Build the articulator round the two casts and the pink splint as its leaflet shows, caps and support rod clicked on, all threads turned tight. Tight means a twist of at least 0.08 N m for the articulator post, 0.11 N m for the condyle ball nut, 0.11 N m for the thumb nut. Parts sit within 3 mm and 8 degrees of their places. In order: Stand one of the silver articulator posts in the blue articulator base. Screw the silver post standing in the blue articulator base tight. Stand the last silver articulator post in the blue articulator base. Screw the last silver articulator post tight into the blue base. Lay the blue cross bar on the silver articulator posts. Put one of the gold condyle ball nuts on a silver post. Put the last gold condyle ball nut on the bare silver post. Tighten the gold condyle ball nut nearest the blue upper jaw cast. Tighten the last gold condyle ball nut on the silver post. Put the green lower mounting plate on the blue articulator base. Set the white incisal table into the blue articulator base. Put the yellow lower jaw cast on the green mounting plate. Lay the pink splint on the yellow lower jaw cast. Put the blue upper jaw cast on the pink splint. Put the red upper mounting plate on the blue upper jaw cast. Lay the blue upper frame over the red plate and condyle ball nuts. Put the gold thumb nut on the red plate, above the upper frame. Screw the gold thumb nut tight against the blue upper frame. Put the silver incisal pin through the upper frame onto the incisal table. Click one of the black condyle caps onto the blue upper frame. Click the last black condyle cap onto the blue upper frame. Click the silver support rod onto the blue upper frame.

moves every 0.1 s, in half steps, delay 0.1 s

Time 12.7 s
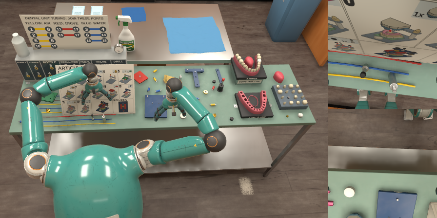C554 R533797451501600500401501484126t500425646i512574647m488574647e575754392 L434818490500600501599500516126t500575645i512426647m488426647e369770454

hold
R500494500e491482489 L500492500
R501478497503500501500e480448472 L500474500503500501500e502490496
R500458496e474420467 L499454498e505474493
R501446497503500501500e473410469 L501442497e507458489
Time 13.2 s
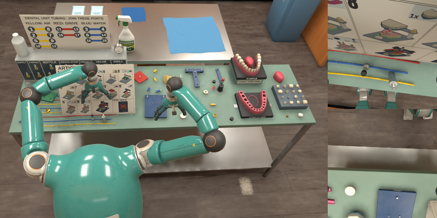C554 R533792451500600501401501484126t500425646i512574647m488574647e571744387 L434812490499600502599500516126t500575645i512426647m488426647e369766453

R501442497e474416475 L501440497500500500500e510454485
R502448499e483426482 L502448499e510456485
R500458500e491436489 L500460500e509460483
R501466502e494440494 L498468501e510462481
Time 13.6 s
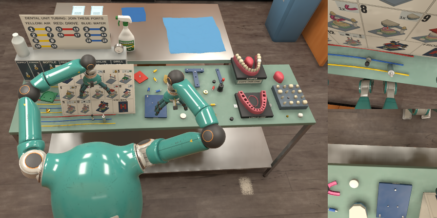C554 R534781451500600502401500484126t500425646i512574647m488574647e567728383 L434800489499600502599500516126t500575645i512426647m488426647e372757449

R499476503e497442502 L499480503e511470480
R500492504497500499500e496454509 L499500503497500499500e512486484
R500504504e495476507 L501510502e506500494
Re496496505 L499512503
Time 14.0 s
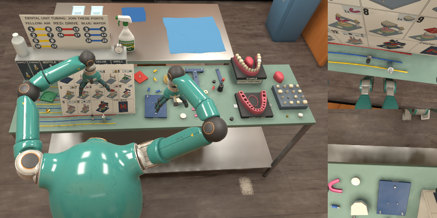C554 R534778451501600500401501484126t500425646i512574647m488574647e567718385 L434799490500600501599500516126t500575645i512426647m488426647e374753446

hold
hold
hold
R500500500
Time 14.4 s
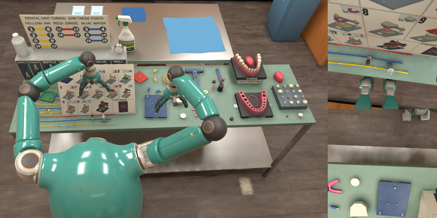C554 R533778451500600500401500484126t500425646i512574647m488574647e566719384 L434799490500600501599500516126t500575645i512426647m488426647e374753446

R499502503498498501500
R499508503499494503500e514514508
R500512504499488505500e523526512
R499518505500482507500e529534518
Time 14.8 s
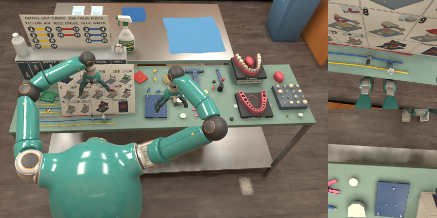C554 R533780452498600499402498479126t500425646i512574647m488574647e569722386 L434799490500600501599500516126t500575645i512426647m488426647e374753447

R495524507498478508500e533540525
R490526510498474508500e536548535 L500498500
R485532513498470508500e535558545
R478534517499464510500e532562553
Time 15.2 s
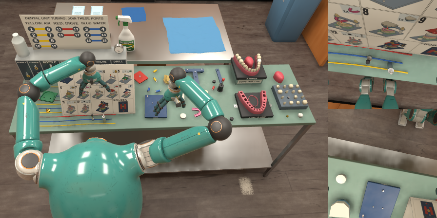C554 R531786454492600497408492461126t500425646i512574647m488574647e576732394 L434799490500600501599500516126t500575645i512426647m488426647e374753447

R470536520499460510500e526564561
R461536520500456507500e520568571
R451540519500452507500e509568580
R443534521501450506500e498564584
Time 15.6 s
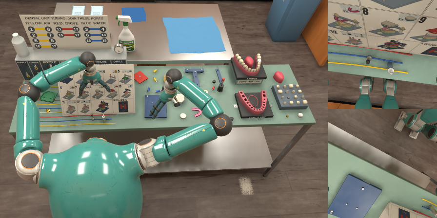C554 R522795459487599492430486430126t500425646i512574647m488574647e581746409 L434799490500600501599500516126t500575645i512426647m488426647e374753447

R436530521504448502500e487562590
R429528520505446501500e475554593
R425522518507446500500e462544591
R425518513506448499500e455534586
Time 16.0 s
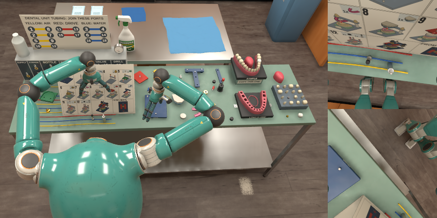C554 R509800463489599491458488410126t500425646i512574647m488574647e576758428 L434799490500600501599500516126t500575645i512426647m488426647e374753447

R427512509508450498500e450524577
R430510506510454497500e447524572
R435508503509456495500e445520566
R441504501509462495500e446508554
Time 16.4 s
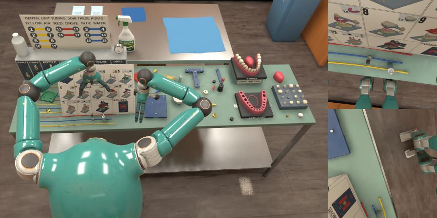C554 R492802465496600495496495400126t500425646i512574647m488574647e564764445 L434799490500600501599500516126t500575645i512426647m488426647e374754447

R449500499509468495500e453502543
R458502499507474496500e460502534
R468502497505480497500
R481498499505486497500
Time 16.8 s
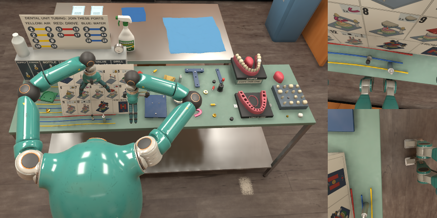C554 R485802465500600499512499401126t500425646i512574647m488574647e555764452 L434799490500600501599500516126t500575645i512426647m488426647e374753447

R490500499
hold
hold
hold
R478512506500486500500t500507500i500493500m500493500e484492509 L478494482500478500500
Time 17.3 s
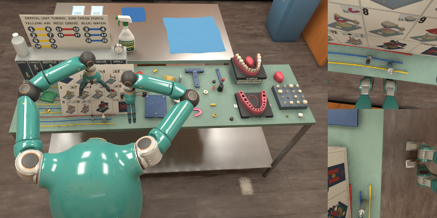C554 R483802465500600500515500401126t500425646i512574647m488574647e554764454 L434799490500600501599500516126t500575645i512426647m488426647e374753447

R451526512500472500500t500512500i500488500m500488500e463498524 L459486464500456500500
R425538518501458502500t500511500i500489500m500489500e437518538 L443480452500442500500
R411550521501448502500t500509499i500490499m500490499e420534546 L438482448497436499500
R405554524500444500500t500507500i500489500m500489500 L439480450497436499500
